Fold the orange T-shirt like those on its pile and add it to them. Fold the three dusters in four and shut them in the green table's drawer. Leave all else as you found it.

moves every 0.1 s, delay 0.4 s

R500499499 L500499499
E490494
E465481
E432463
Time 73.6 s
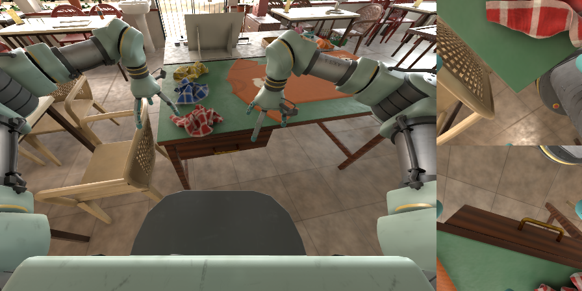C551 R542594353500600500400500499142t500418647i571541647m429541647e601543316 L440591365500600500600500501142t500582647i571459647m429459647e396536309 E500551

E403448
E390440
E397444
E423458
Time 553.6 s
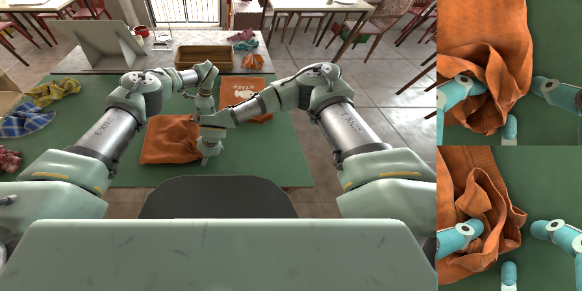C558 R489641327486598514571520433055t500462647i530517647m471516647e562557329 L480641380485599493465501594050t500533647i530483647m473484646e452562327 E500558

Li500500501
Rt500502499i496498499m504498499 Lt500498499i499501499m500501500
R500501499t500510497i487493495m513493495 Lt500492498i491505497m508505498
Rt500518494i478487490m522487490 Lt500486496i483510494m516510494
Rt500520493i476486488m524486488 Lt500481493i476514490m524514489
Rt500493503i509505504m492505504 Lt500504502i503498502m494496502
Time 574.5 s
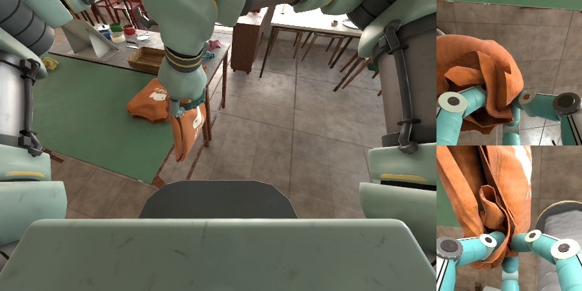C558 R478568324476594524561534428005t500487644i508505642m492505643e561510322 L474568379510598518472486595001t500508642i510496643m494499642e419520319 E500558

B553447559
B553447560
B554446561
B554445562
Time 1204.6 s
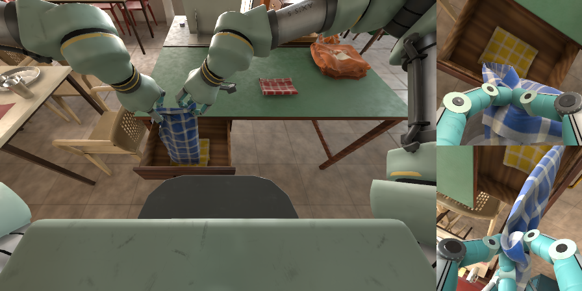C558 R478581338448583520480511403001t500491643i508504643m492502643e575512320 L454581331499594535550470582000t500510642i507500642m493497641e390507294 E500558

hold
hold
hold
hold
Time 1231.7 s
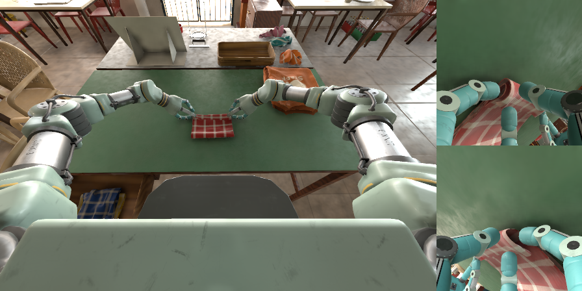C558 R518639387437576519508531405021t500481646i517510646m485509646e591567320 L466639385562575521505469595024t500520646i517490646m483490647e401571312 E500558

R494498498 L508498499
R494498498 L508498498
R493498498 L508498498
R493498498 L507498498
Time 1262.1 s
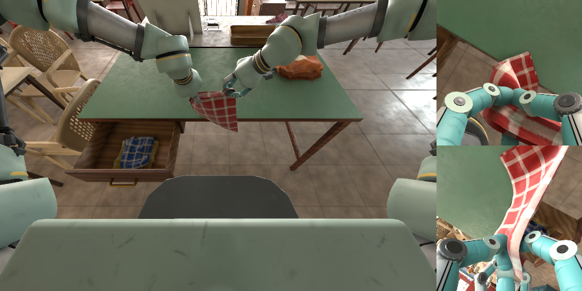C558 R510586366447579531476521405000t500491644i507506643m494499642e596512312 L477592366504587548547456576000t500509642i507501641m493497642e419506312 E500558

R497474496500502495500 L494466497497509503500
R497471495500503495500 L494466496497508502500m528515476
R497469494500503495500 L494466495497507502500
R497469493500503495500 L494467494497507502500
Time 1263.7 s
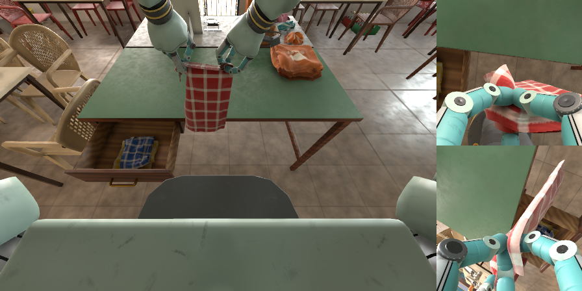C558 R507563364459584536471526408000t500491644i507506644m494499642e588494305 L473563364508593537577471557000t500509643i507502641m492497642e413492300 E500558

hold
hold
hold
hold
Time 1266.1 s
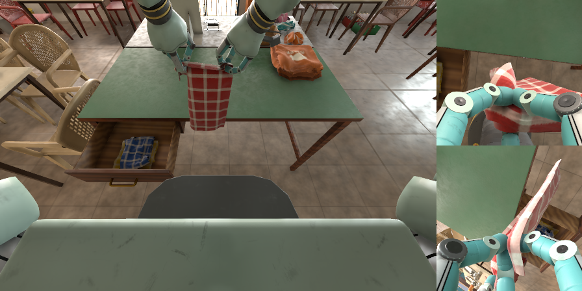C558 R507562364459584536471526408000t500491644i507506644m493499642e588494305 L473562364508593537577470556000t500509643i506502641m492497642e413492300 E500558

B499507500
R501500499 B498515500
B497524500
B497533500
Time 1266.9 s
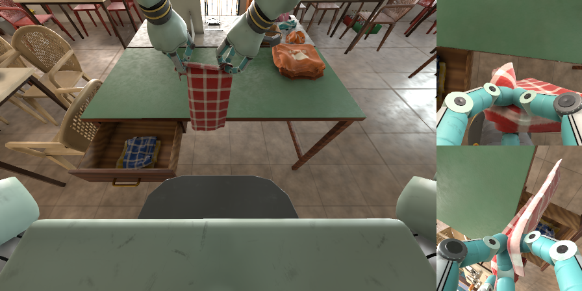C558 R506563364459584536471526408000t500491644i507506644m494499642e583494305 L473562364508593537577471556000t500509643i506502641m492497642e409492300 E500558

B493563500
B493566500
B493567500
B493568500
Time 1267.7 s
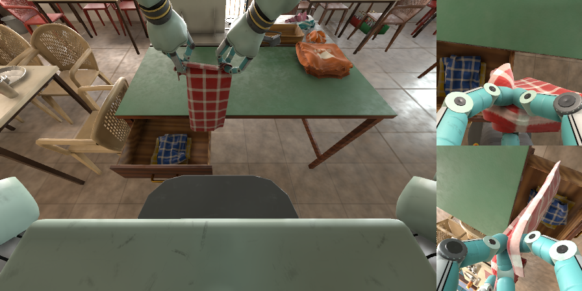C558 R507562364459584536471526408000t500491644i507506644m493499642e588494305 L473562364508593537577470556000t500509643i506502641m492497642e413492300 E500558

B494555500
B495548500
B496541500
B496534500
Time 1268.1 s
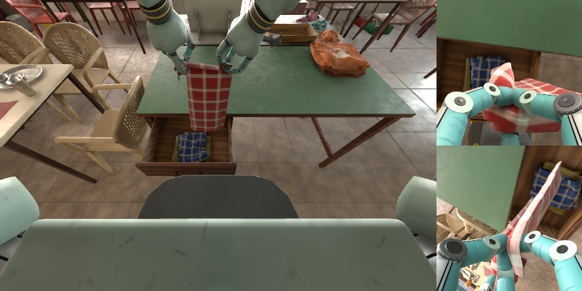C558 R507563364460584536471526408000t500491644i507506644m493499642e588494305 L473563364509593537577470556000t500509643i506502641m492497642e414492300 E500558

B497526500
B498517500
B500508500
hold
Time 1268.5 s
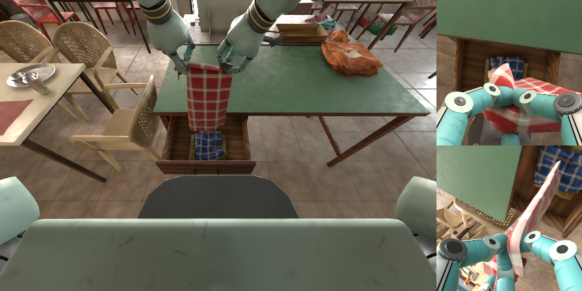C558 R507562364460584536471526408000t500491644i507506644m493499642e589494305 L474563364509592537577470556000t500509643i506502641m492497642e415492301 E500558

hold
hold
hold
hold
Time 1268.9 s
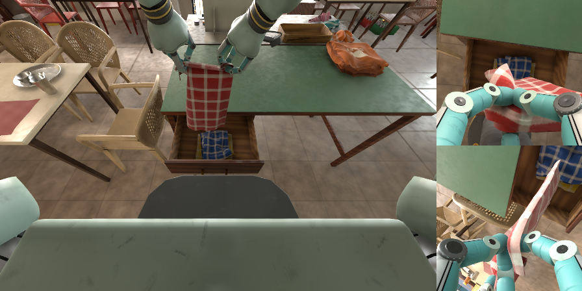C558 R507562364460584536471526408000t500491644i507506644m493499642e590494305 L474562364509592537577470556000t500509643i506502641m492497642e415492301 E500558

hold
hold
hold
hold
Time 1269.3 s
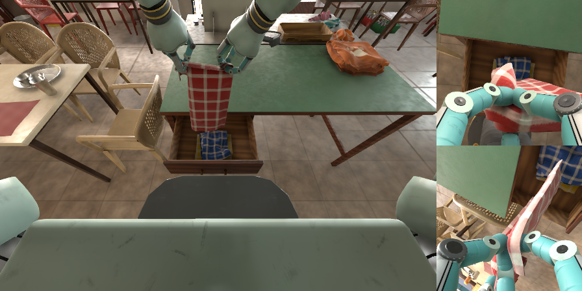C558 R507563364459584536471526408000t500491644i507506644m493499642e587494305 L473563364508593537577471556000t500509643i506502641m492497642e413492300 E500558

R501499499 L501499499500500500500
hold
hold
hold
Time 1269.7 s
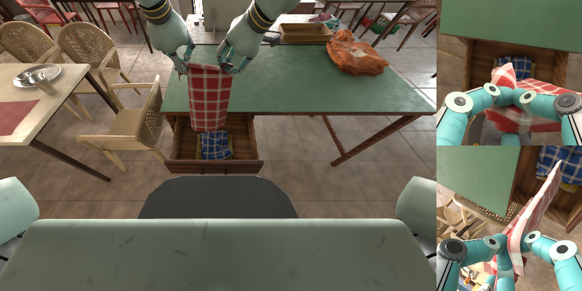C558 R507562364459584536471526408000t500491644i507506644m493499642e588494305 L473562364508593537577470556000t500509643i506502641m492497642e413492300 E500558

hold
hold
R503503495500500501500 L501502496500498501500
R505506492 L503506492500495501500
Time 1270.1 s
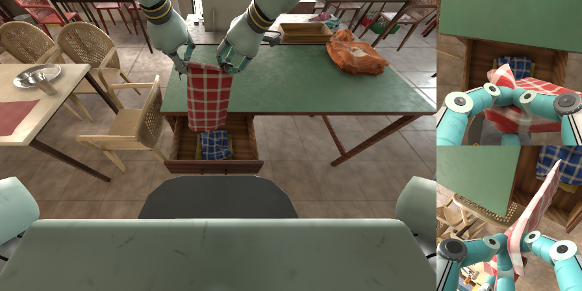C558 R507562364460584536471526408000t500491644i507506644m494499642e588494305 L474562364509593537577470556000t500509643i507502641m492497642e413492300 E500558

R508512488499499503500 L505512487499492502500
R510516485499499503500 L508516484499489502500
R511519482498499504500 L509519482499487503500
R511520482499499504500 L509520482499486503500
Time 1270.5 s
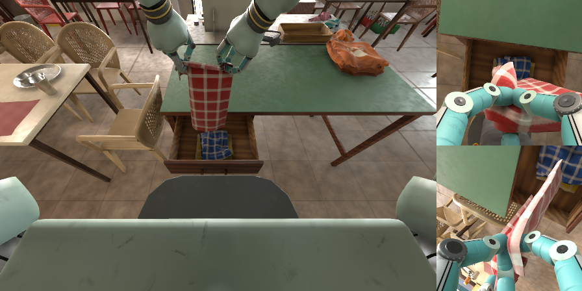C558 R507563364459584536471526408000t500491644i507506644m494499642e588494305 L474563364509593537577470556000t500509643i507502641m492497642e413492300 E500558

R510521483499499504500 L508520482499486503500
R508520484499499504500 L506520483499486503500
R505520484498499504500 L504520484499487503500
R504520485498499504500 L502520486499488503500
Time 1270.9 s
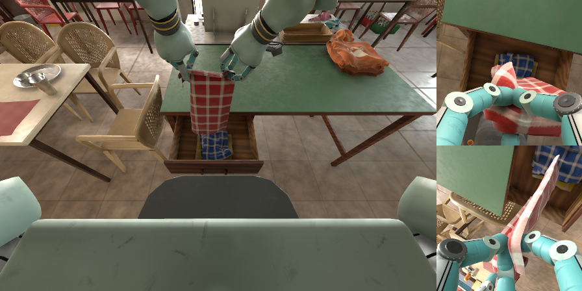C558 R509568359456583535471523407000t500491644i507506644m494499642e594497304 L476568359502593536570473566000t500509643i506502641m492497642e419490302 E500558

R502520486498499503500 L501520487499490503500
R501520487499499503500e511521507 L500520487500492503500
R500520487499499503500 L499519488500493503500
R500520488499499503500 L499519488500494502500
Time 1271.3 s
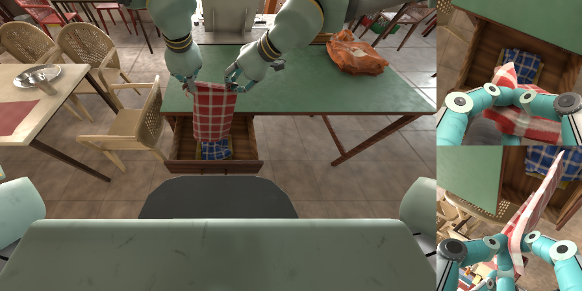C558 R512574355452581533471521407000t500491644i507506644m494499642e597499304 L478574354494594535562476575000t500509643i506502641m492497642e424490304 E500558

R500519488 L499518489500494502500
R500519488499499502500e509522507 L500519488500494502500
R500519489499499503500e512527507 L499518489500494502500
R500519490e512527507 L500518490500494502500
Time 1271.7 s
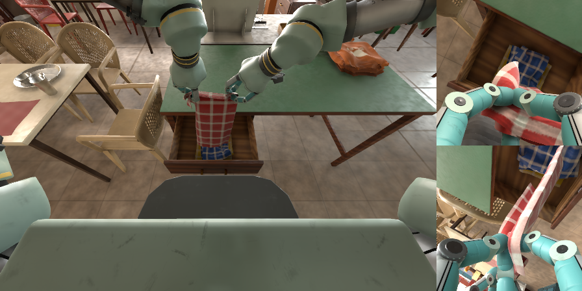C558 R512580351449580531472519406000t500491644i507506644m494499642e600504305 L478580351488593533555478581000t500509643i506502641m492497642e429491306 E500558

R501518491499500503500 L500518491500494503500
R500517492499500503500 L500517492500495503500
R500515493 L499514494500495502500
R499512494 L499511495
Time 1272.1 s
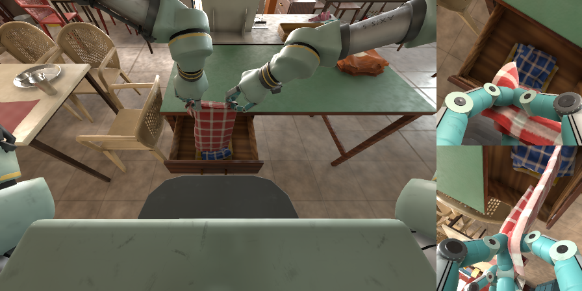C558 R512586348447579530472517406000t500491644i507506644m494499642e603510307 L478586347483593532550480584000t500509643i506502641m492497642e432493308 E500558

R499507496500499501500 Le507504504
L499503498500499500500
hold
L499499499
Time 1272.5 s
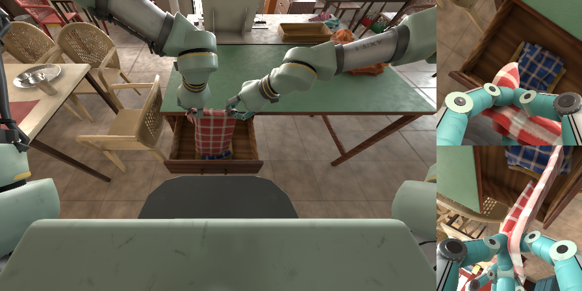C558 R512592346444578529472515405000t500491644i507506644m494499642e606517309 L478592345479593531545481587000t500509643i506502641m492497642e436495311 E500558

hold
hold
hold
hold
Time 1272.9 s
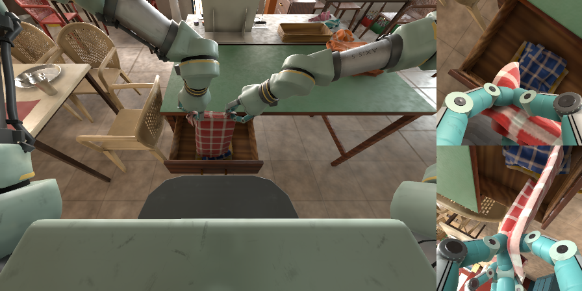C558 R512595345443577528472515405000t500491644i507506644m494499642e607520309 L478595345478593531544481588000t500509643i506502641m492497642e438496312 E500558

hold
hold
hold
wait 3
R496500498 L495500498
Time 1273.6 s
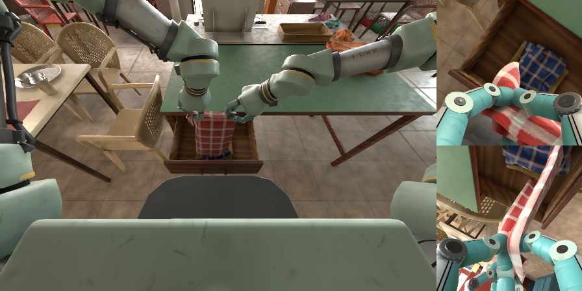C558 R512595345443577528472515405000t500491644i507506644m494499642e607520309 L478595345478593531544481588000t500509643i506502641m492497642e438496312 E500558

R492502498 L491502499
R488505499 L487505499
R486507500 L486508500
R490509502 L489509502
R495511504e492507507 L495510504e495515508
R501512507 L500511507e497520511
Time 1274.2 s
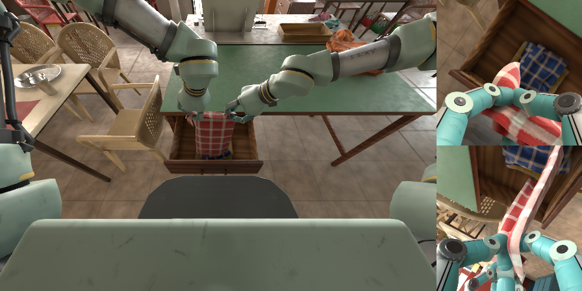C558 R511595345443577528472514405000t500491644i507506644m494499642e606520310 L477595345478593531544481588000t500509643i506502641m492497642e437496312 E500558

R505512509 L504512510e500522513
R507512511 L506512512e504519512
R507511512 L507511512
R507510512 L507510512
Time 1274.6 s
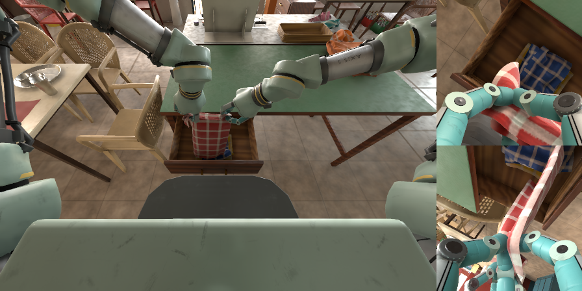C558 R508598346443577528472514405000t500491644i507506644m494499642e603523313 L474598345478593531544481588000t500509643i506502641m492497642e435498313 E500558

R507510512501501500500 L507510512501500500500
R507509512 L506509513
R507510512e500513503 L505510513501500500500
R505509513501500499500e501514503 L504509513
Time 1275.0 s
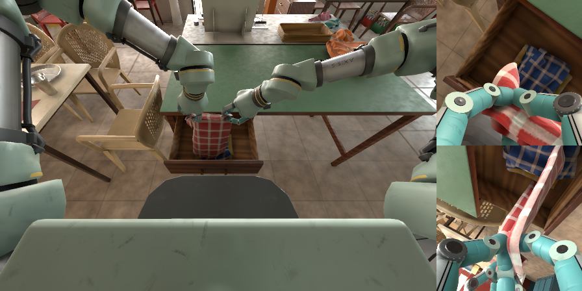C558 R510603350443577528472514405000t500491644i507506644m494499642e603525313 L476603350478593530544482588000t500509643i506502641m492497642e436505317 E500558

R504510513 L503510513501500500500
R503510513501500499500 L502510513
R502510512 L502510513501501500500e500518508
R501511512501501499500 L501511512501501499500e497521509
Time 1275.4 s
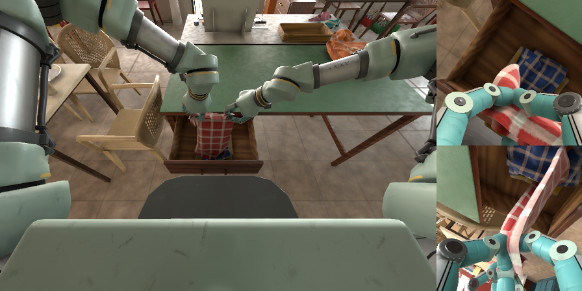C558 R512606354443577529472515405000t500491644i507506644m494499642e603527314 L478606354477592531544481588000t500509643i506502641m492497642e438508318 E500558

R501511512 L500511512e496522509
R501511512 L500511513501501499500e497519507
R501511512501501499500 L500511513
R500511512 L500512513
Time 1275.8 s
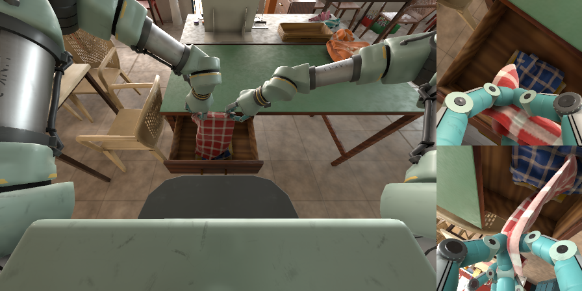C558 R513609359443577530472516405000t500491644i507506644m494499642e603531315 L479609358477592532544481588000t500509643i506502641m492497642e440511320 E500558

R500511512502500499500 L499511513501501500500
R500511513 L499511513501501499500
R499511512 L499511513
R499511512 L498511513501502499500
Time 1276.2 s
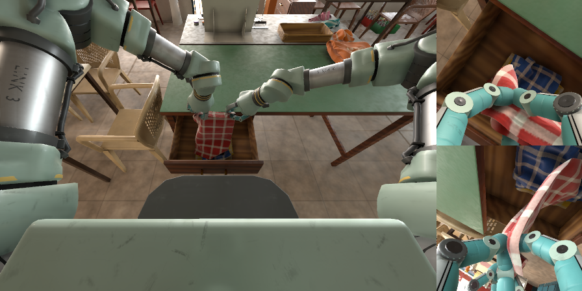C558 R514613363444577531471517406000t500491644i507506644m494499642e601533316 L480613363479592533545480587000t500509643i506502641m492497642e439518323 E500558

R498510512501501499500 L498511513501502499500e496519505
R498511512 L498510512501502499500e494521505
R498511512 L497510512e494523505
R498511513 L497511513501501499500
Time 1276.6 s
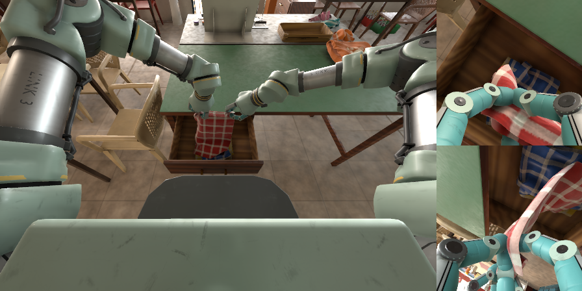C558 R514617368445577532472518406000t500491644i507506644m494499642e599536318 L480617367479592533546479587000t500509643i506502641m492497642e440522324 E500558

R498511512 L497511513501501499500
R498508510501501499500 L497509511501502499500
R498506507 L497506508
L498503504
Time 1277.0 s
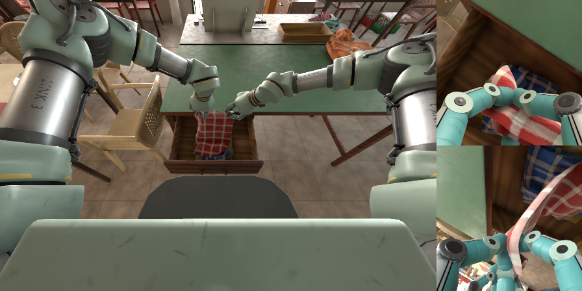C558 R513621372446577532471519406000t500491644i507506644m494499642e596539320 L480621372481592534547478585000t500509643i506502641m492497642e438527325 E500558

R499501500
hold
hold
hold
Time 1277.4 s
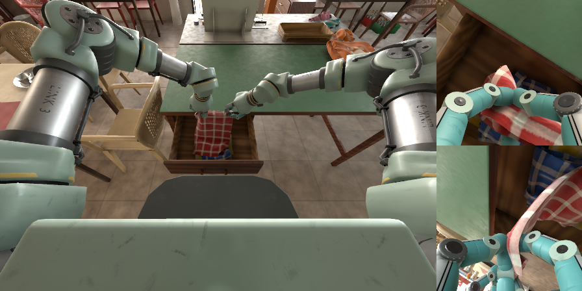C558 R513625377446578533471519406000t500491644i507506644m494499642e593542321 L479625376482592535548477585000t500509643i506502641m492497642e438532326 E500558

L499498499
R500500499 L499499500
R500501501 L499501503500501499500
R499504504 L499503506
R499506507501501499500 L498506509501502499500
R499508509501502498500 L498508512501502499500
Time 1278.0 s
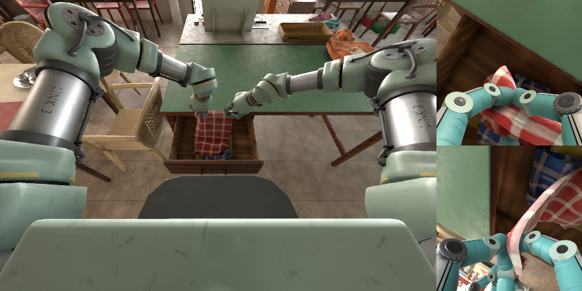C558 R513625377446578533471520407000t500491644i507506644m494499642e593542322 L479625377482592535548477584000t500509643i506502641m492497642e438532326 E500558

R499509510 L498509513501503499500
R499509510501502498500 L498509514501503499500
R499509511501502499500 L498509513501503499500
R499509511501503499500 L499509513501504499500
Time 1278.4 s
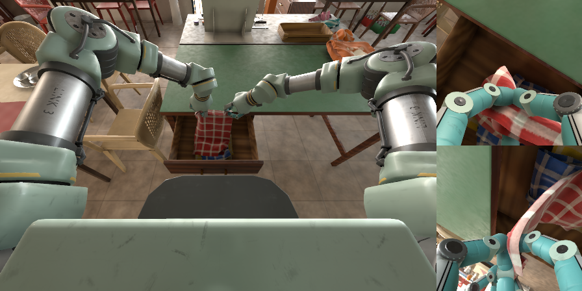C558 R513627379447578534470520407000t500491644i507506644m494499642e591544322 L479627379483592536549476584000t500509643i506502641m492497642e438535327 E500558

R499509510501503498500 L499509513
R499509510 L498509514501504499500
R500508511501502498500 L499508515501504499500
R500508511501503498500 L498509515501504498500
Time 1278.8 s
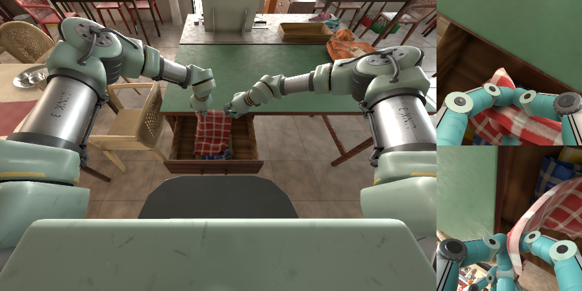C558 R512630383449578535469521407000t500491644i507506644m494499642e589546323 L479630383485592537552475582000t500509643i506502641m492497642e438538327 E500558

R500509511501503498500 L499509515501504498500
R500510509501503497500 L498510513501505498500
R500510508501503497500 L498510511501505499500
R500510506 L498510508500505499500
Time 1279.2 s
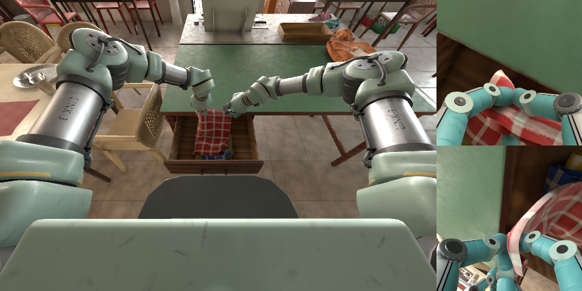C558 R512634388451579538467523409000t500491644i507506644m494499642e585550325 L479634389488592538555474579000t500509643i506502641m492497642e439543328 E500558

R500510503500502498500 L499509505500505499500
R500508501500501498500 L499507503
hold
hold
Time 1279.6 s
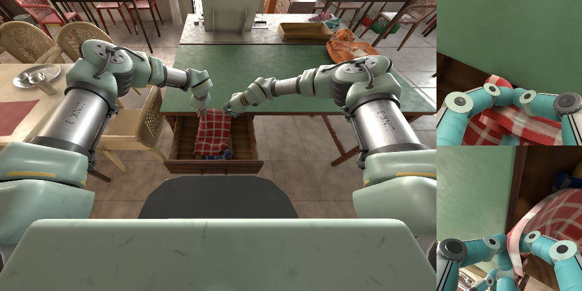C558 R512637391454580539465524410000t500491644i507506644m494499642e582552326 L479637393491592539558473577000t500509643i506502641m492497642e439547328 E500558

hold
hold
hold
hold
